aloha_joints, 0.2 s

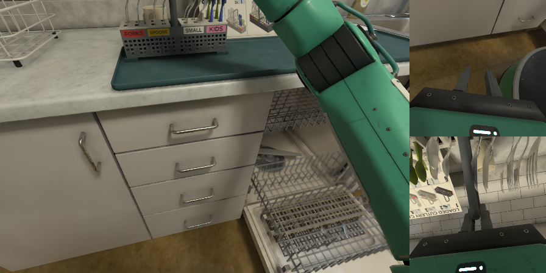R joints 106 2 -52 68 36 -86 42, 747 49 1151, 91 15 -38, -17 99 -1, 12. L joints 25 92 -130 123 -87 -60 -40, 130 432 409, 72 -20 -66, -26 -97 1, 31. Torso joints 309. Base. Head -3 41. Camera 138 -3 1107, 75 -4 -66, -6 -100 0
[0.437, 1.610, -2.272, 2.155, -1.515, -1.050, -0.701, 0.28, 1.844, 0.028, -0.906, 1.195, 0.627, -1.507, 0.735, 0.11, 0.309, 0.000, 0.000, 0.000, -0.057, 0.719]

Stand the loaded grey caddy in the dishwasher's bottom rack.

[0.436, 1.608, -2.273, 2.153, -1.515, -1.052, -0.701, 0.28, 1.879, 0.017, -0.886, 1.165, 0.636, -1.515, 0.721, 0.00, 0.309, 0.000, 0.000, 0.000, -0.056, 0.719]
